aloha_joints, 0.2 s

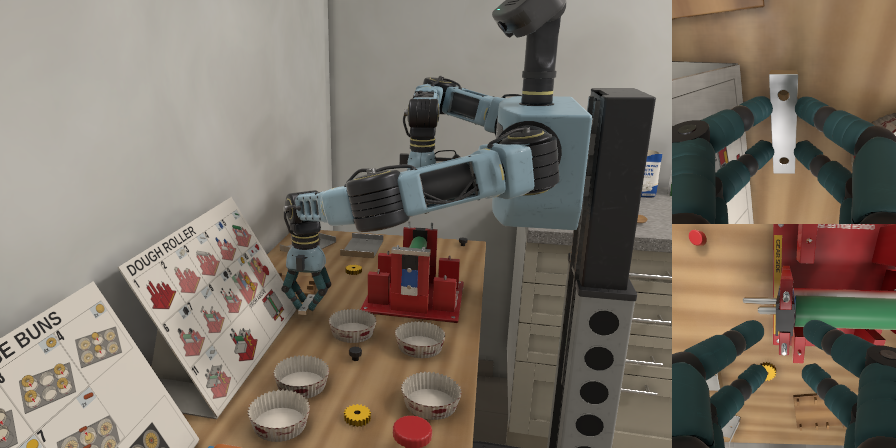R joints 102 40 -92 136 101 -88 3, 297 -88 214, 0 -1 -100, -4 100 -1, 26, tips 19 -21 131, 19 21 131, -19 22 131, -19 -21 131. L joints 81 34 -100 84 83 -74 53, 516 155 43, 0 1 -100, -100 -2 0, 14, tips 19 15 131, 19 -16 131, -19 -15 130, -19 15 131. Torso joints 707. Base. Camera 135 1253 612, 26 -91 -32, -96 -27 -2
[1.405, 0.592, -1.739, 1.468, 1.447, -1.298, 0.929, 0.13, 0.019, 0.015, 0.131, 0.019, -0.016, 0.131, -0.019, -0.015, 0.130, -0.019, 0.015, 0.131, 1.789, 0.704, -1.605, 2.374, 1.756, -1.535, 0.049, 0.23, 0.019, -0.021, 0.131, 0.019, 0.021, 0.131, -0.019, 0.022, 0.131, -0.019, -0.021, 0.131, 0.707, 0.000, 0.000, 0.000]

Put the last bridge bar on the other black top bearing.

[1.523, 0.748, -1.694, 1.662, 1.514, -1.421, 0.945, 0.00, 0.019, 0.011, 0.130, 0.019, -0.009, 0.128, -0.019, -0.009, 0.128, -0.019, 0.008, 0.129, 1.787, 0.703, -1.608, 2.374, 1.753, -1.533, 0.050, 0.23, 0.019, -0.021, 0.131, 0.019, 0.021, 0.131, -0.019, 0.022, 0.131, -0.019, -0.022, 0.131, 0.708, 0.000, 0.000, 0.000]
